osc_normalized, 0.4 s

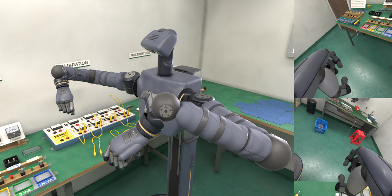R 407 -270 319, -10 10 -99, 37 93 6, 13, tips 18 27 106, 17 67 108, 7 44 75, -10 40 66, -21 39 60. L 472 243 370, -8 -20 -98, -92 38 0, 14, tips 17 -27 107, 17 -67 107, 6 -43 74, -10 -40 66, -21 -39 60. Base. Camera 751 664 776, -61 -69 -37, -75 66 0

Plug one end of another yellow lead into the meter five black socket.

[-0.143, -0.048, -0.118, -0.013, -0.053, 0.431, 0.72, 0.000, 0.000, 0.000, 0.000, 0.000, 0.000, 0.000, 0.000, 0.000, 0.000, 0.000, 0.000, 0.000, 0.000, 0.000, 0.000, 0.000, 0.000, 0.000, 0.000, 0.000, 0.73, 0.000, 0.000, 0.000, 0.000, 0.000, 0.000, 0.000, 0.000, 0.000, 0.000, 0.000, 0.000, 0.000, 0.000, 0.000, 0.000, 0.000, 0.000]
